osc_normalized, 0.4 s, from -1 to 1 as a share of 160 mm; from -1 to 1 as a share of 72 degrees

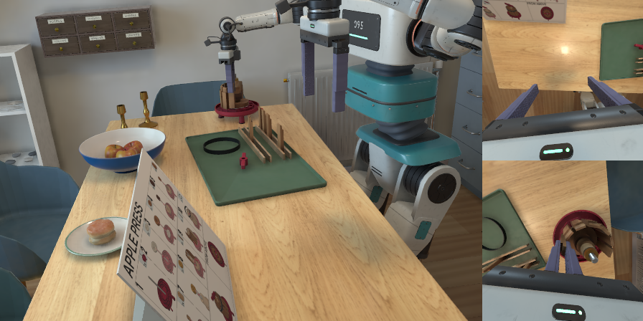R 361 -628 146, 0 0 -100, -56 -83 0, 12. L 420 320 356, 0 0 -100, 0 -100 0, 128. Base. Camera 863 1198 640, -25 -88 -40, -95 30 -6

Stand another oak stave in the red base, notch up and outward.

[0.007, -0.003, -0.081, -0.003, 0.007, 0.007, 1.00, 0.000, 0.000, 0.000, 0.000, 0.000, 0.000, -1.00, 0.000, 0.000, 0.000]
